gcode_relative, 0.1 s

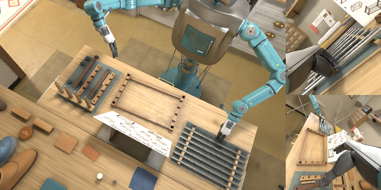R 571 -351 352, 0 0 -100, 42 91 0, 96, tips 15 -12 123, 21 106 124, 4 106 125. L 552 415 46, 28 3 -96, -95 -10 -28, 7, tips 15 -35 124, 21 -57 125, 4 -58 125. Base. Camera 1100 150 1271, -38 -20 -90, -55 84 5

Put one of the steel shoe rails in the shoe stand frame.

T2 G91 G1 X-0.3 Y-4.2 Z7.1 A0.0 B0.0 C0.0 S0.0
